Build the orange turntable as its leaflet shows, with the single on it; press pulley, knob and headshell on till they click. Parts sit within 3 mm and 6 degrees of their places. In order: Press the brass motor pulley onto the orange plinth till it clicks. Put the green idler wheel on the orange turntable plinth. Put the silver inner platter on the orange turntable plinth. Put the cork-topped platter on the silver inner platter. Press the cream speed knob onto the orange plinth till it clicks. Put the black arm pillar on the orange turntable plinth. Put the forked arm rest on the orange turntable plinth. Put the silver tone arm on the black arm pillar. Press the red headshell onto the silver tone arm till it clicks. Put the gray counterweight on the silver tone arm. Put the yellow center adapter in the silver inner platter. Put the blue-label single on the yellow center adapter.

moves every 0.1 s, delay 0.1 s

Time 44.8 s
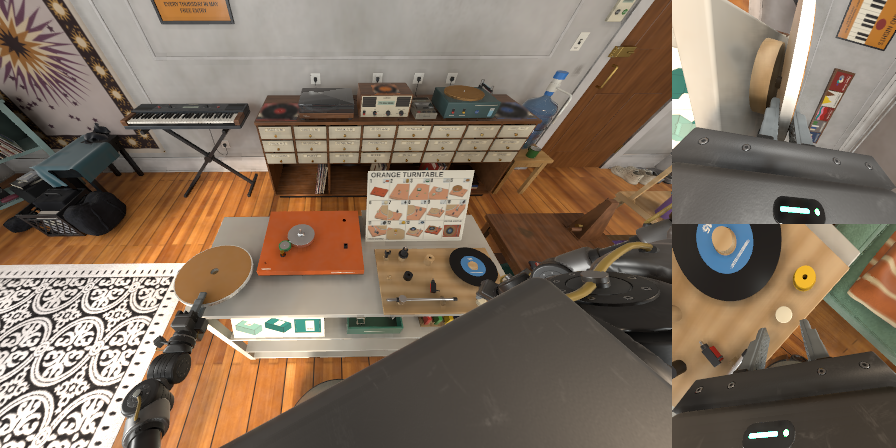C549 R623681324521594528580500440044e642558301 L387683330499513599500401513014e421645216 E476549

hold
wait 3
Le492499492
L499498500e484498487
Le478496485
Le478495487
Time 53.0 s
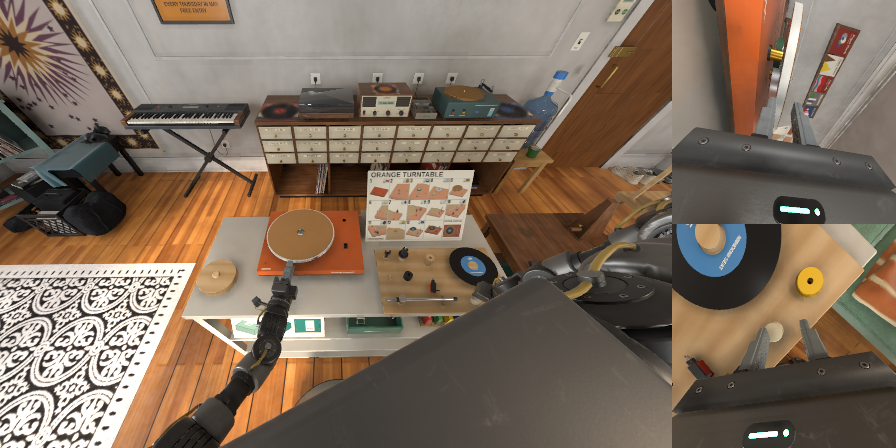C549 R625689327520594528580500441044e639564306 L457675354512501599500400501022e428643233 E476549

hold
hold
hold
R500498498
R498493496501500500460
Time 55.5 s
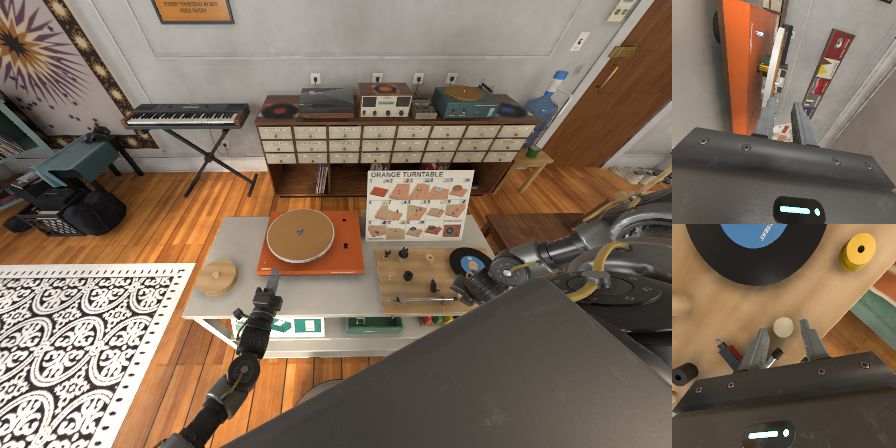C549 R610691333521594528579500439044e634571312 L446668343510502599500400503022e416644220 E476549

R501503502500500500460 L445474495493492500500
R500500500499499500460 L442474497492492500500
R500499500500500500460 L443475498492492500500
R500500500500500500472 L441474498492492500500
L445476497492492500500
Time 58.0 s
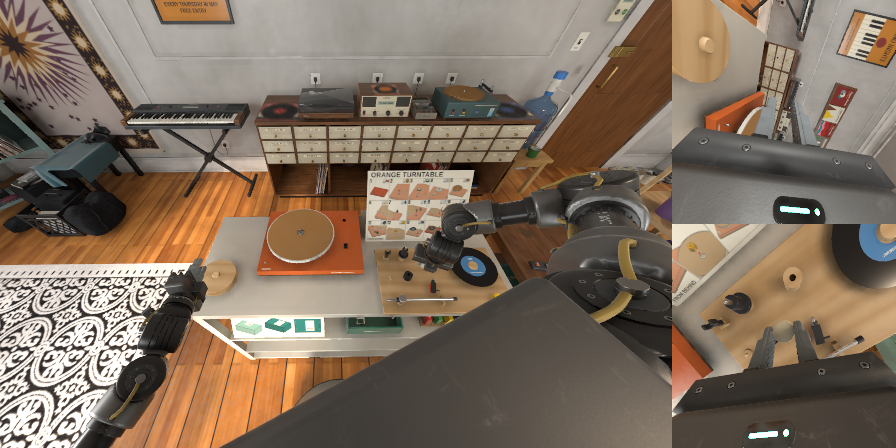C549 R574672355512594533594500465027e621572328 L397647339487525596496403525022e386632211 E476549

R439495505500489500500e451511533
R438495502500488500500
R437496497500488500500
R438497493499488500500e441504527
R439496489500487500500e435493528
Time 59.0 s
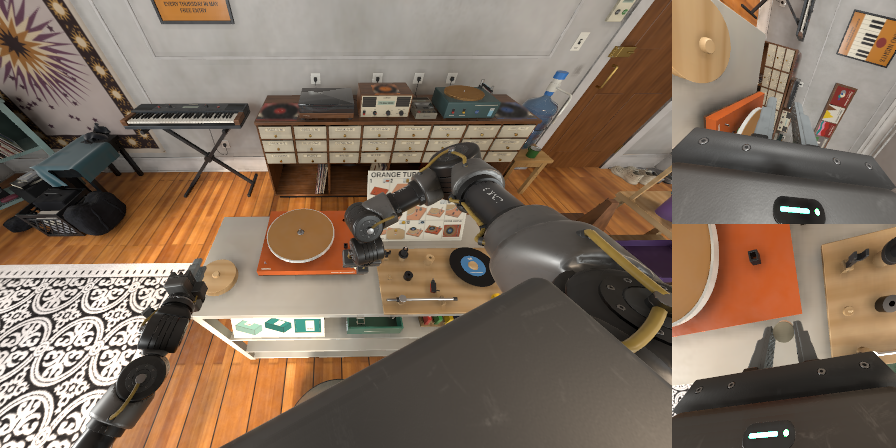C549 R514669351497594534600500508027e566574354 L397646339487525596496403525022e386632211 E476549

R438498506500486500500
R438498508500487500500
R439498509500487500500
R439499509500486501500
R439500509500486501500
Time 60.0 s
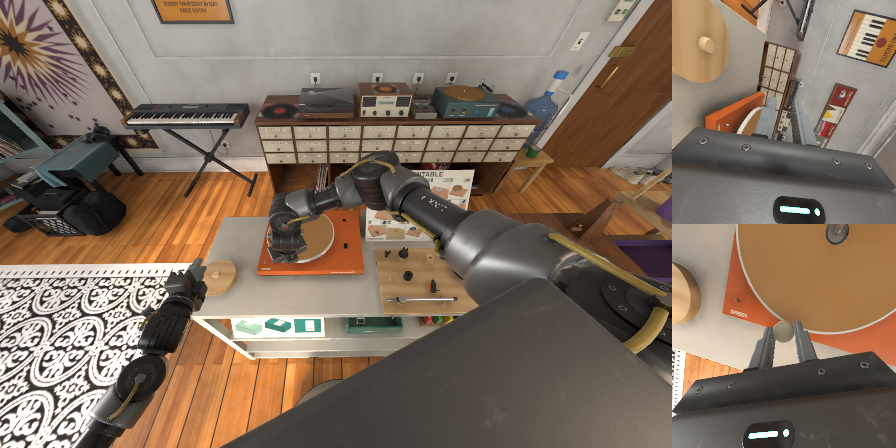C549 R454669358482594529586500552027e522576347 L397646339487525596496403525022e386632211 E476549

R443510508501487500500
R451513507501490501500
R470517504500494501500
R488518502
R500513501
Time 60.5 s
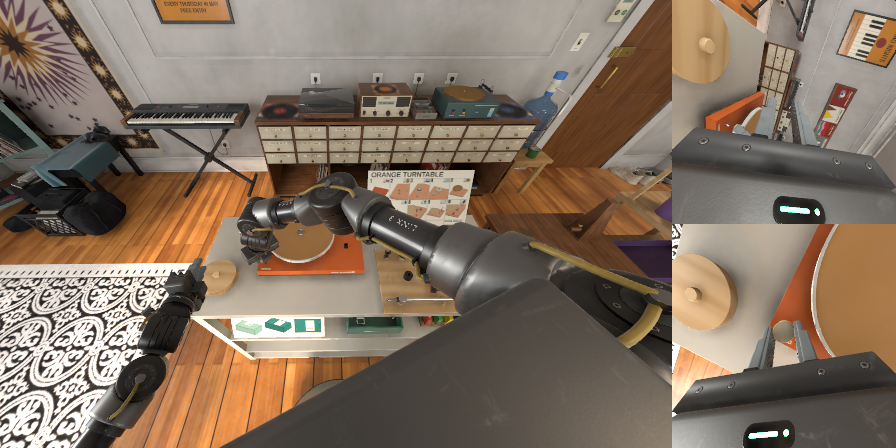C549 R431676361478594525575500566027e500581332 L397646339487525596496403525022e386632211 E476549

R502507501501500500500
hold
hold
hold
hold
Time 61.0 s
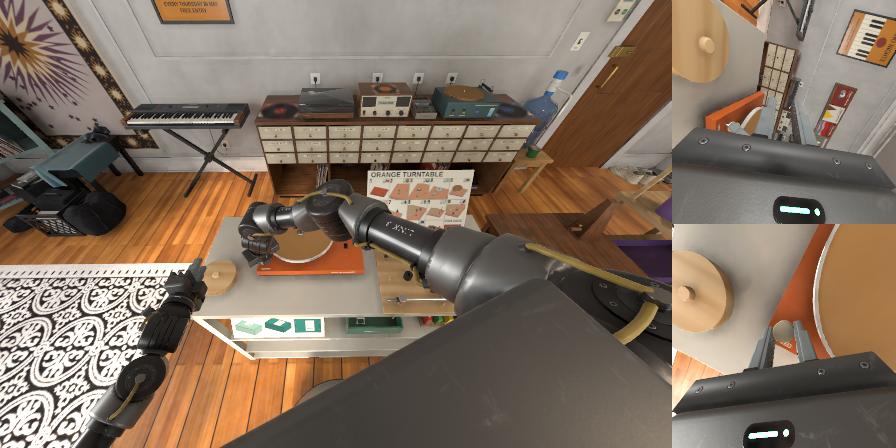C549 R431678361478594526575500566027e499582331 L397646339487525596496403525022e386632211 E476549

hold
hold
hold
hold
R501500500
hold
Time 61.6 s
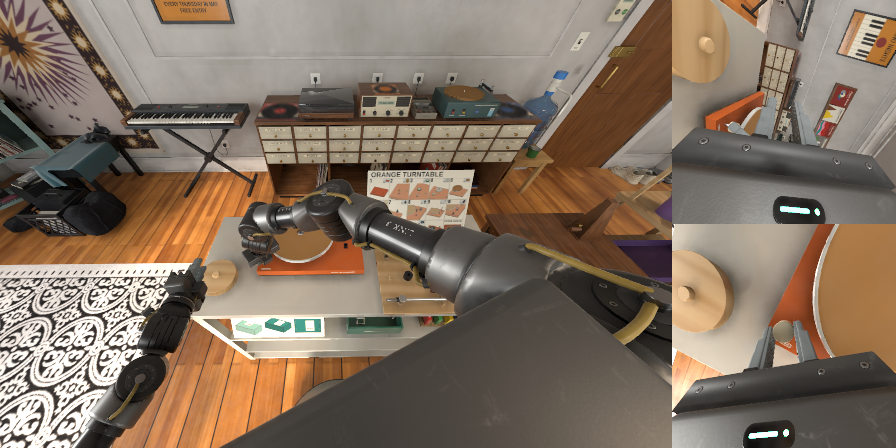C549 R431678362478594526575500566027e499582331 L397646339487525596496403525022e386632211 E476549

hold
hold
R500500500
R500502501
R500504501
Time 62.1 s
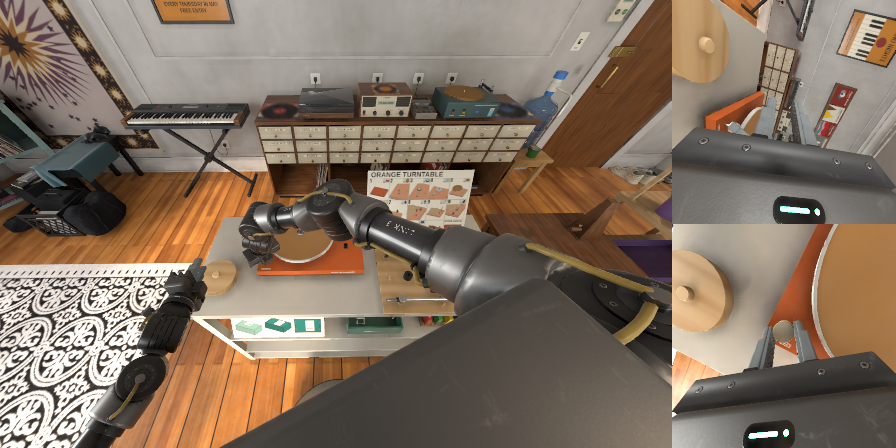C549 R431678362478594526575500566027e499582332 L397646339487525596496403525022e386632211 E476549

R501506501
R501506501
R500506500
R500506500
R500506500
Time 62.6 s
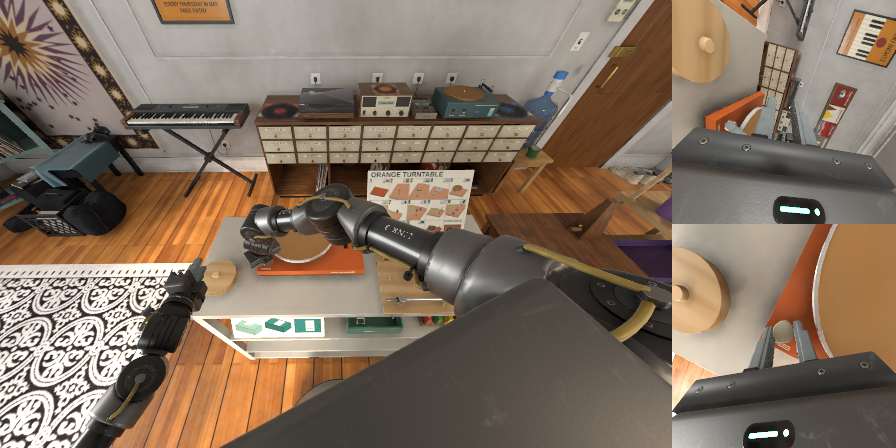C549 R432681362478594526575500566027e499584330 L397646339487525596496403525022e386632211 E476549

R500505500
hold
hold
R500503500
R500504500
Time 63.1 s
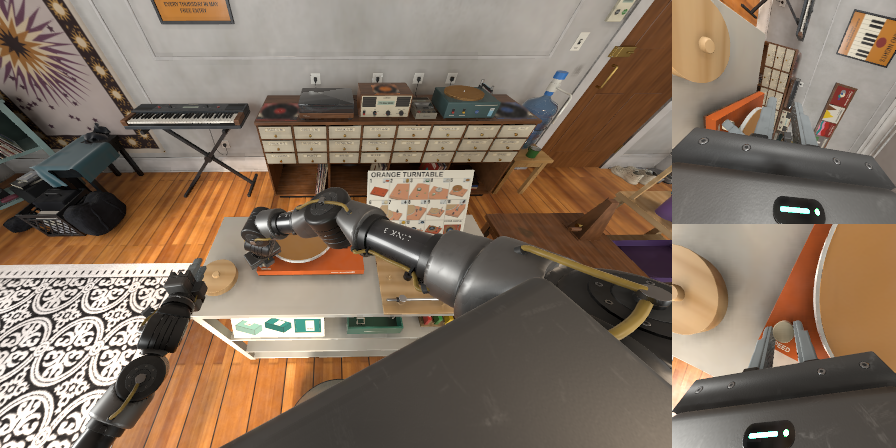C549 R432683362478594526575500566027e498586329 L397646339487525596496403525022e386632211 E476549

R500506500
R500508500
R500510500
R500511500
hold
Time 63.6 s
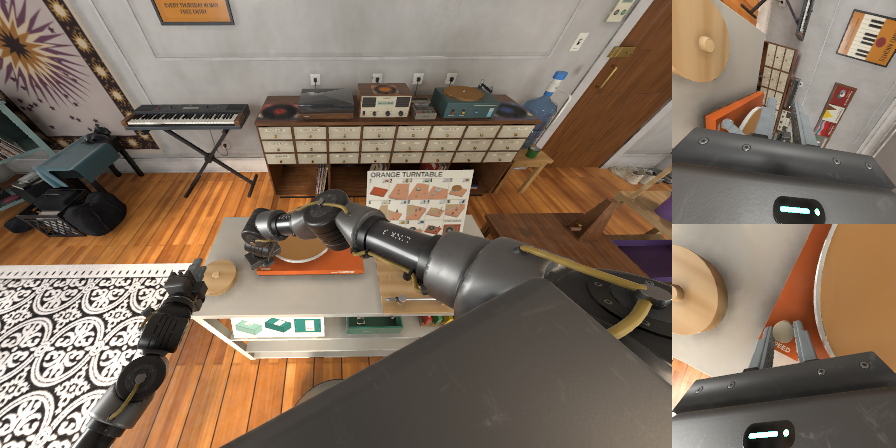C549 R431683363477594527575499566027e497586329 L397646339487525596497403525022e385632212 E476549

hold
hold
R500507501
R500503501
R500500501
R500498500
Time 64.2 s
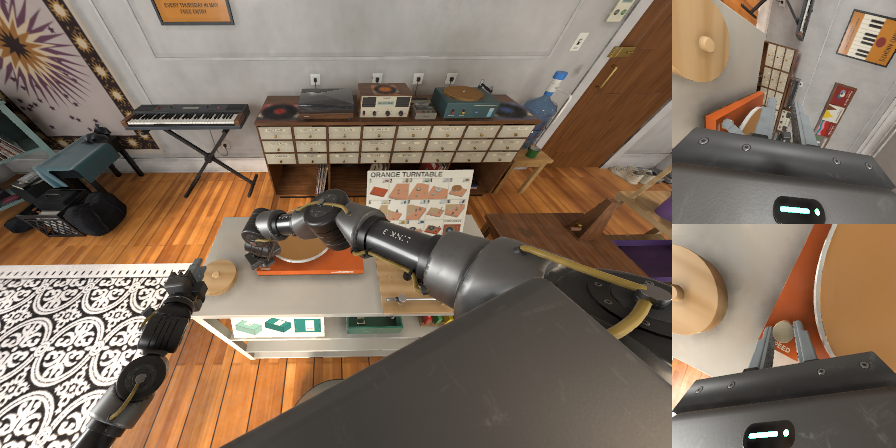C549 R431683363477594527575499566027e498586329 L397646339487525596496403525022e386632212 E476549

R500497500
hold
hold
R500498500500500501510
R500499500500500501508
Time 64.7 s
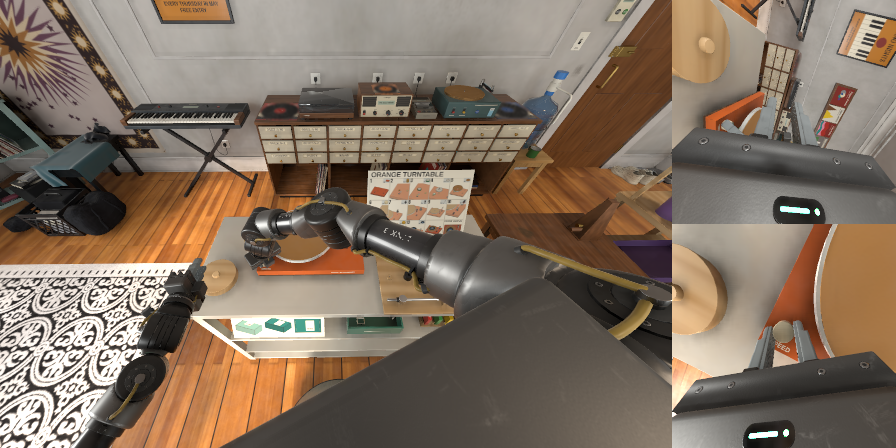C549 R432683362478594526575499566027e498586329 L397646339487525596496403525022e386632211 E476549

hold
hold
R500501500
hold
hold
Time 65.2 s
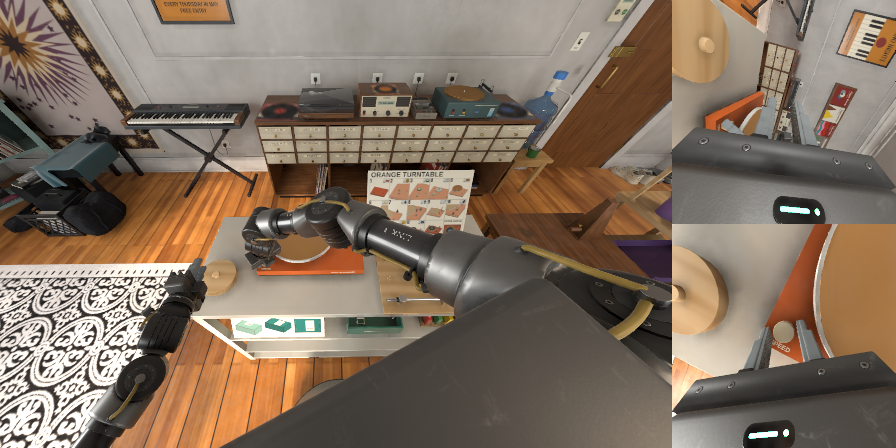C549 R432683362477594526575500566035e499586329 L397646339487525596496403525022e386632211 E476549

hold
hold
R504487496
R508473493
R519462496500502500500
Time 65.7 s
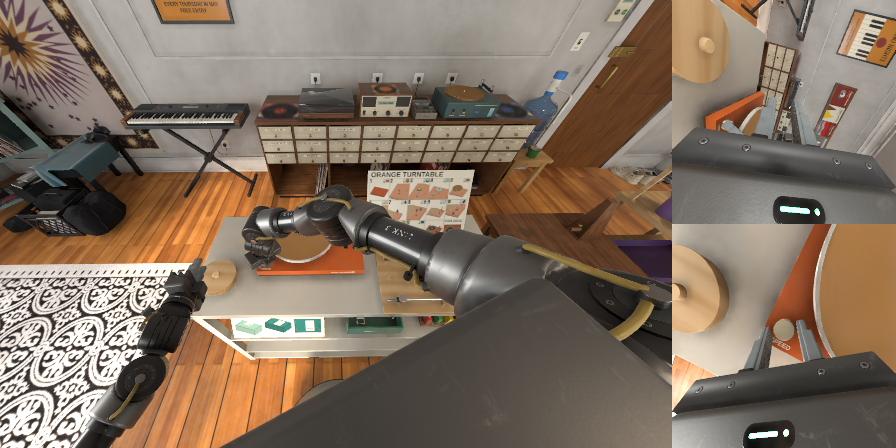C549 R432680361477594526575500566035e500585330 L397646339487525596496403525022e386632211 E476549

R531464499500505500500
R546472502500508500500
R556483503500509500503e548485529
R562490504500511499500
R564493504500511499500
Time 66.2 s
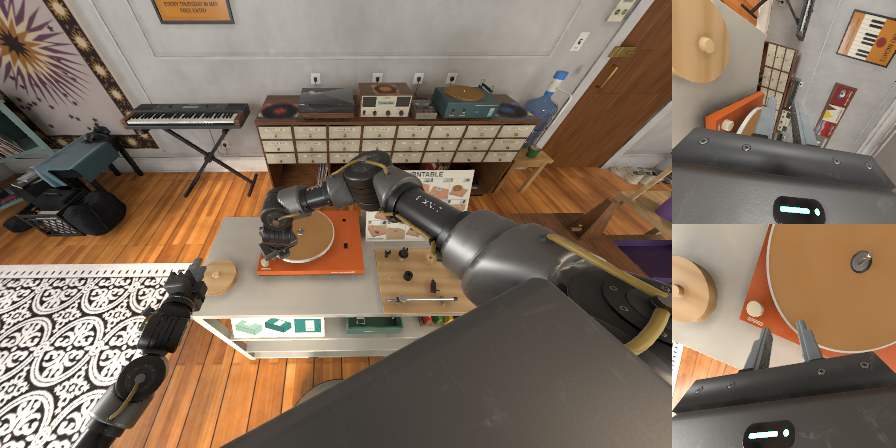C549 R451667361480593529582500558036e518575346 L397646339487525596496403525022e386632211 E476549

R563494504499511500500
R564495504500511500500
R564496504500512500500
R564497504500511499500
R563497504500511499500
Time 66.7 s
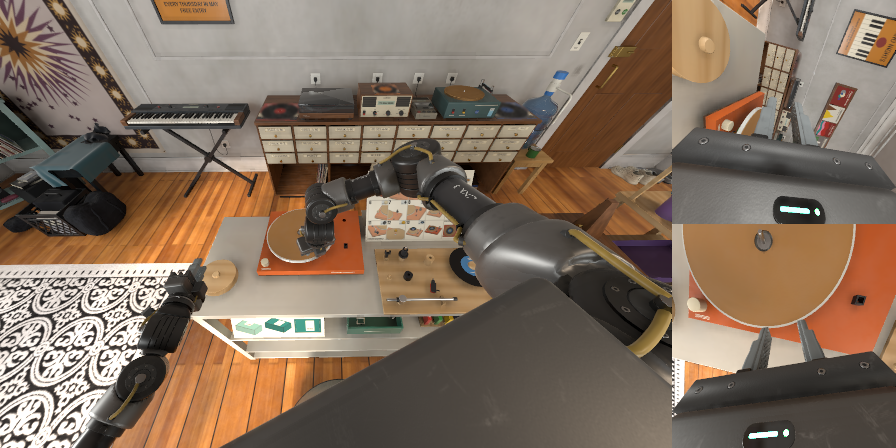C549 R482664363485593533591500541038e543572354 L397646339487525596496403525022e386632211 E476549

R563497504500511500500e551492502
R563498503500511500500
R563498504500511500500
R563499503500511500500
R564499503500512500500
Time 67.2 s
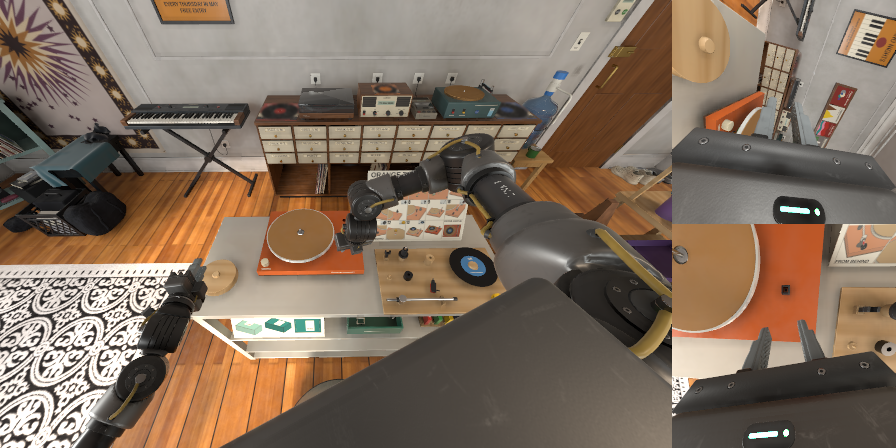C549 R513663365492593535597500523038e569569354 L397646339487525596496403525022e386632211 E476549

R563500503500511500500
R563500505500511499500
R562501506500511499500e551493480
R562502506500511500500e550492476
R562504504500511500500e549494473
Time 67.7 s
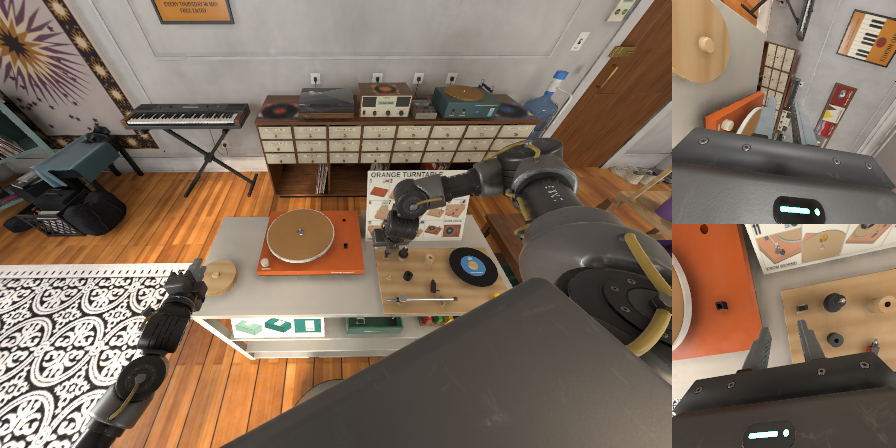C549 R544663367499593536600500504038e596567346 L397646339487525596496403525022e386632211 E476549

R559505502500510500500e545495472
R544510502500508500500
R525514503
R509511503
R502505502
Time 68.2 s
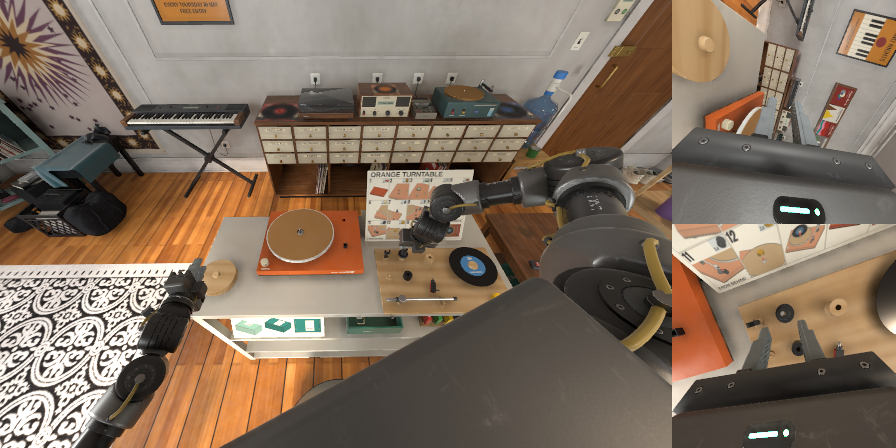C549 R565667369503593536600500492038e614566336 L397646339487525596497403525022e385632211 E476549

hold
hold
hold
hold
R499500500500501500500
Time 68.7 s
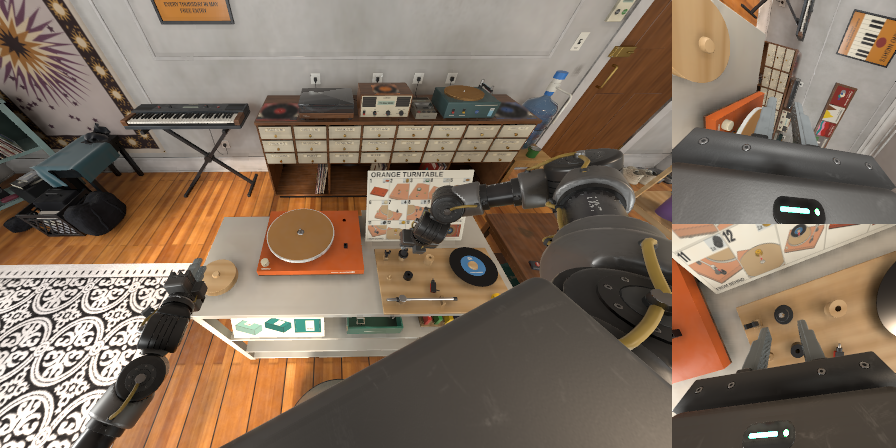C549 R565668369503593536600500492038e614566335 L397646339487525596496403525022e386632211 E476549

R498500500
hold
hold
hold
R500510504
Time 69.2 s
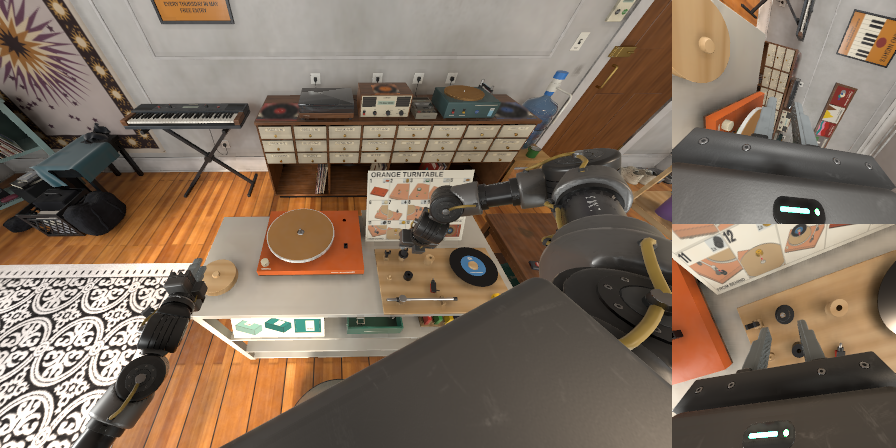C549 R565668369503593536600500491038e614566336 L397646339487525596496403525022e386632211 E476549

R500521508
R500530511
R501533512
R501528510
R501520507
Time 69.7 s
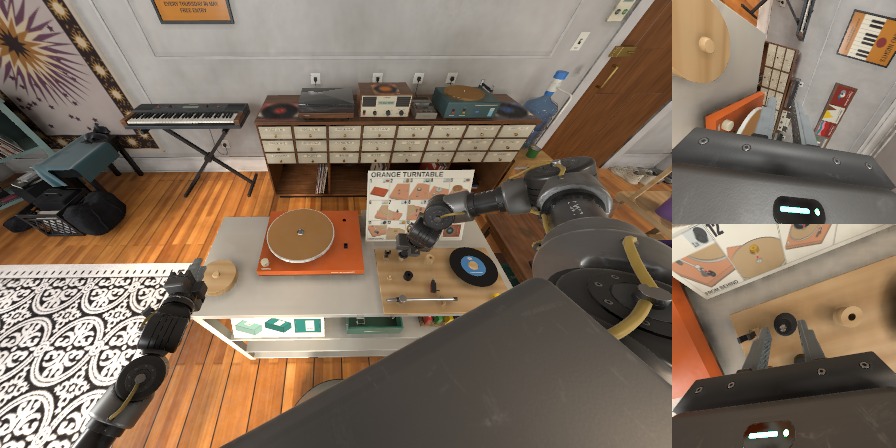C549 R565680373504593535600500491038e610572337 L397646339487525596496403525022e386632211 E476549

R500509504
hold
hold
hold
R500500500500500500462
hold
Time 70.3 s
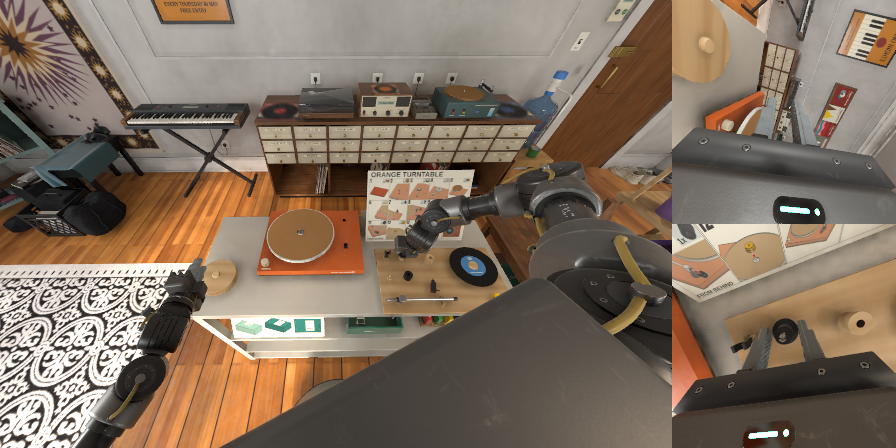C549 R565684375503593536600500491038e608575338 L397646339487525596496403525022e386632211 E476549

hold
hold
hold
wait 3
R500488500
R499475500e507484500
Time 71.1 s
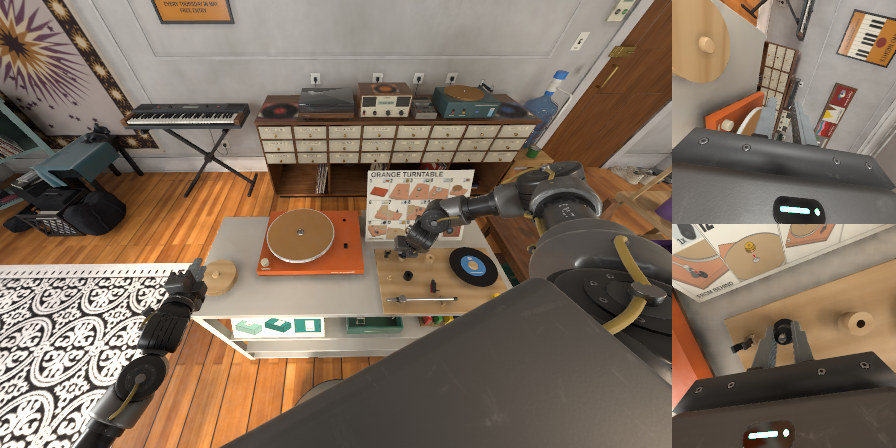C549 R565683375503593536600500491021e608575338 L397646339487525596496403525022e386632211 E476549

R492466506500498500500e504480503
R484467511500497500500e495484507
R470472522500494500500e482489514
R460481529500493500500e471493520
R454488534500491500500e461497523
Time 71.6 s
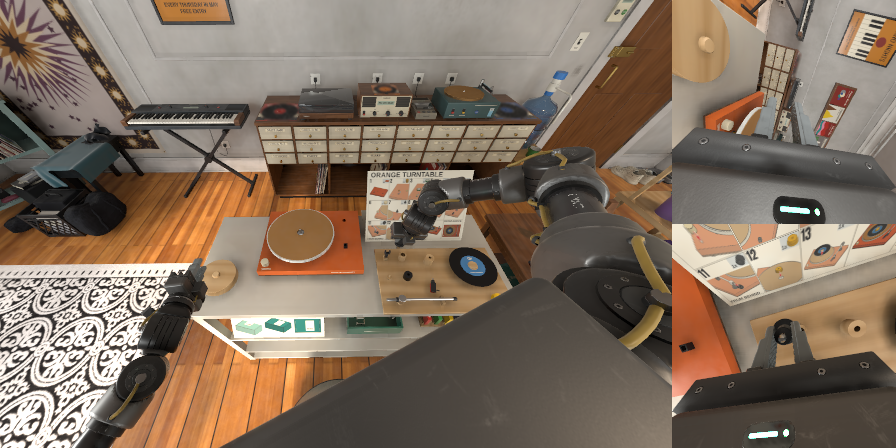C549 R557669380501593536600500497021e607568340 L397646339487525596497403525022e386632211 E476549

R453491535500491500500
R453492535500491500500
R453493534501491500500
R453495534501491500500
R453497534501491500500
